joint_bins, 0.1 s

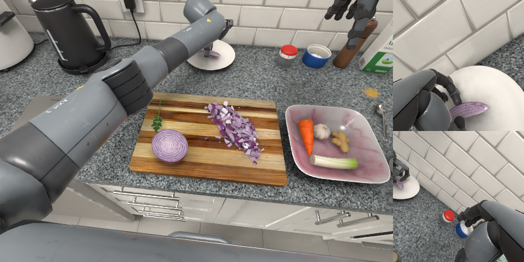R joints 51 80 -24 121 73 -87 50, 567 -265 264, 0 0 -100, 100 0 0, 96, tips 17 -13 122, 29 106 123, 6 107 125, -18 107 121. L joints 75 9 -51 31 43 -57 42, 797 32 22, -5 -8 -100, -100 -3 5, 9, tips 17 -28 108, 25 -62 109, 6 -45 64, -14 -43 56. Torso joints 656. Camera 120 7 488, 55 6 -84, 10 -99 0

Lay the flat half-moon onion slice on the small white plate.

128 128 128 128 128 128 128 255 128 128 128 128 128 128 128 128 128 128 128 128 131 123 125 117 130 133 129 0 128 128 128 128 128 128 128 128 128 128 128 128 128
